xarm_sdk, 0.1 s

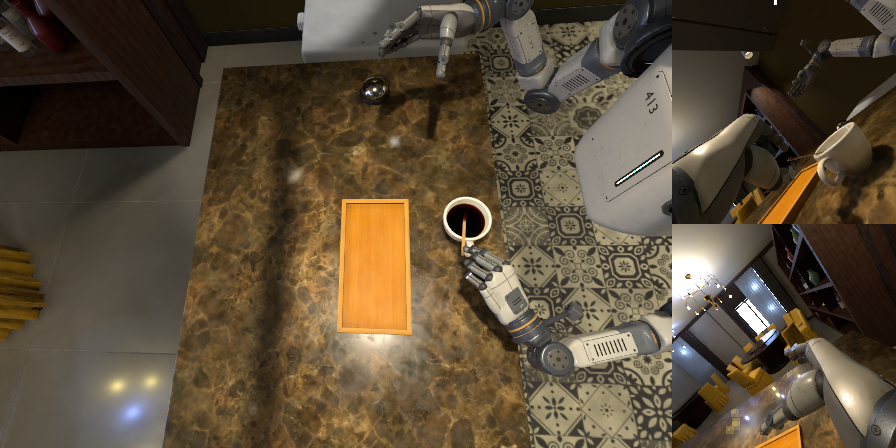R 432 -190 1208, 50 85 -17, 87 -48 13, 96, tips 15 -12 123, 21 106 124, 4 106 125, -13 107 122, -28 104 102. L 310 137 1003, 56 -65 -51, -20 50 -85, 12, tips 15 -28 125, 15 -66 126, 6 -43 74, -10 -40 66, -21 -39 60. Camera 503 318 1739, 11 -33 -94, -99 -3 -10
right.set_servo_cartesian([431.5, -190.1, 1207.9, 143.1, -77.5, 97.3])
right.set_gripper_position(850)
right.move_thumb(14.9, -12.0, 123.1)
right.move_index(21.1, 105.6, 124.2)
right.move_middle(3.9, 106.3, 125.3)
right.move_ring(-12.5, 106.7, 121.6)
right.move_little(-28.1, 104.3, 102.2)
left.set_servo_cartesian([309.9, 137.2, 1002.5, -121.3, 8.5, -144.5])
left.set_gripper_position(106)
left.move_thumb(15.0, -27.7, 124.6)
left.move_index(15.1, -66.2, 125.9)
left.move_middle(6.3, -43.3, 74.4)
left.move_ring(-9.6, -40.1, 65.7)
left.move_little(-21.3, -39.2, 59.7)

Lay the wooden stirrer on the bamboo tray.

right.set_servo_cartesian([431.5, -190.3, 1207.9, 143.1, -77.5, 97.3])
left.set_servo_cartesian([311.7, 128.3, 996.7, -120.5, 9.6, -145.1])
left.set_gripper_position(104)
left.move_thumb(14.9, -27.9, 124.6)
left.move_index(15.0, -65.9, 125.9)
left.move_middle(6.2, -43.4, 75.1)
left.move_little(-21.0, -39.4, 59.3)
